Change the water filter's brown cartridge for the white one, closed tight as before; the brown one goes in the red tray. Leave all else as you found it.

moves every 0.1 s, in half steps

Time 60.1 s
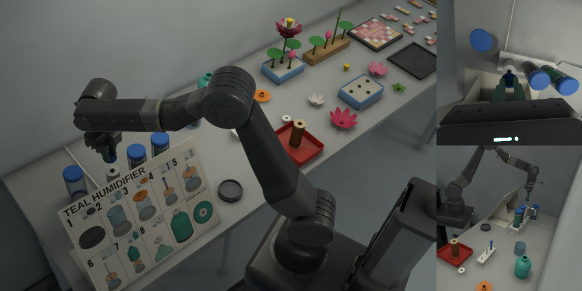C549 R438764463500600501555500583016e516668427

R501538498
R501548498
R502544501
R502530501
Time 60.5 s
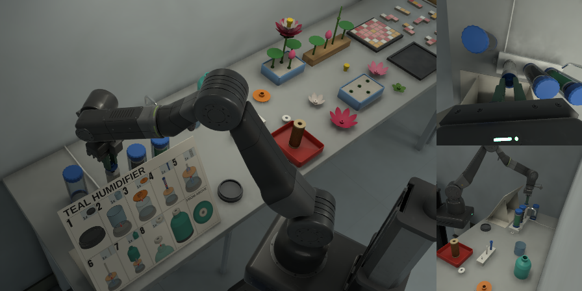C549 R438774463500600501555500583016e513671428

R504522500
R503518499
R503514499
R502514501
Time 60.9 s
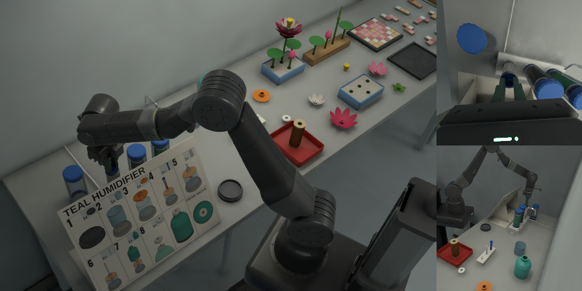C549 R438777463500600501555500583016e511672428

R503518499
R503518499498500499500
R503514499
hold
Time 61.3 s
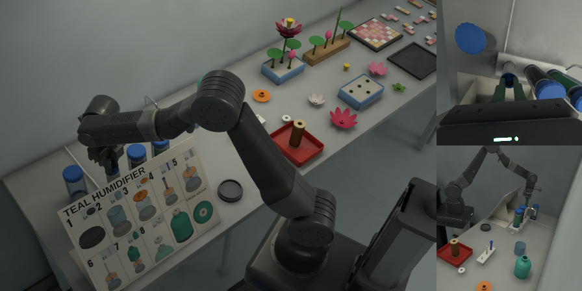C549 R438778463500600500555500583016e510672428

hold
R503508499
R503504499
R503500499
R503496499
hold
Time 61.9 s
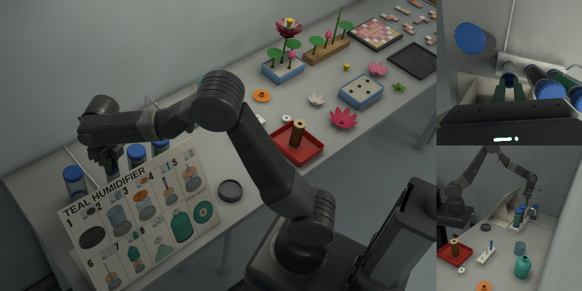C549 R438778463500600500555500583016e511672428

hold
R503498499500500500516
R503502499500500500520
hold
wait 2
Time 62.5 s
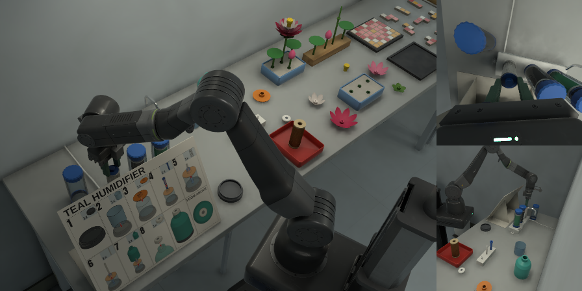C549 R438778463500600500555500583036e510672428

hold
hold
R502496501
R502488501
R500476500500500500540
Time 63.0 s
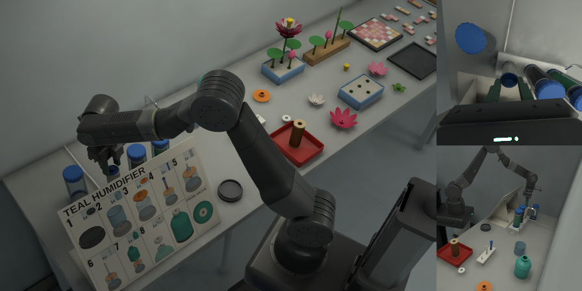C549 R438777463500600500555500583036e511672428

R492462498500498500540
R479456498500498500540
R450464497500498500540
R423478496500496500540
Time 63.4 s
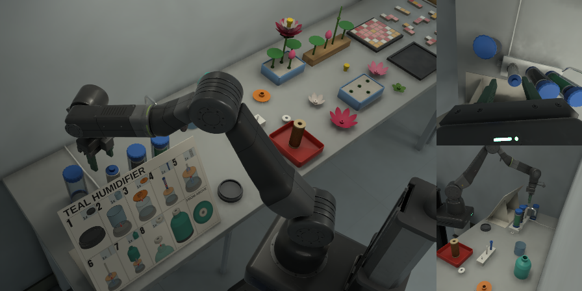C549 R430769462500600500554500584066e509673428

R411494494500496500525
R412502495499496502500
R428512496499496502500
R447518497
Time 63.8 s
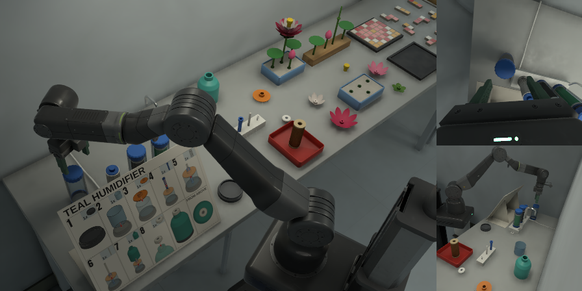C549 R412771461500600500551500586079e496685428

R471520499
R489516499
hold
hold
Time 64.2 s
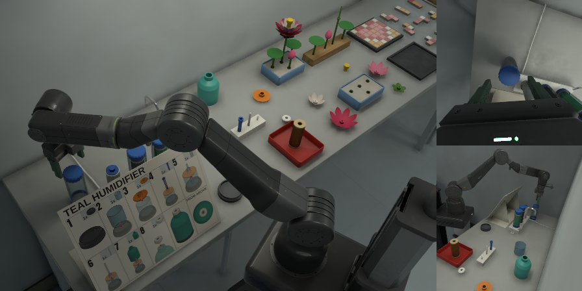C549 R409773461500600500551500586080e493690429

R502500501
R502500501
hold
hold
R503508499
